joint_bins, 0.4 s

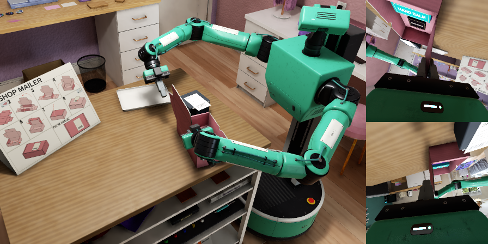R joints 101 43 -97 74 -33 67 -65, 701 -163 1023, -2 81 -58, -100 2 6, 0. L joints 83 32 -66 65 132 -84 122, 704 111 1026, -19 -85 -49, 98 -13 -16, 8. Torso joints 516. Base. Camera 1169 932 1864, -35 -68 -64, -90 44 3

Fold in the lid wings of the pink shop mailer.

120 123 133 131 139 108 147 0 128 128 128 128 128 128 128 13 128 128 128 128
